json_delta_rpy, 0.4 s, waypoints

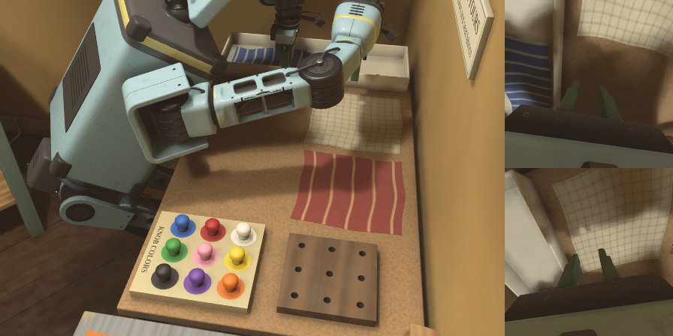R 614 -80 908, 0 1 -100, -48 -88 0, 36. L 445 16 908, 0 -1 -100, -49 -87 1, 36. Base. Camera -12 -1241 1730, 20 71 -67, 96 -28 -1

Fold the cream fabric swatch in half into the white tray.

{"right": {"position": {"x": 0.1, "y": 1.2, "z": -0.4}, "rotation": {"roll": -0.7, "pitch": 0.3, "yaw": 0.0}}, "left": {"position": {"x": 0.3, "y": 0.3, "z": -0.2}, "rotation": {"roll": -0.6, "pitch": 0.2, "yaw": 0.0}}, "base": {"forward": 2.7, "left": -9.2, "turn_left": -0.1}}
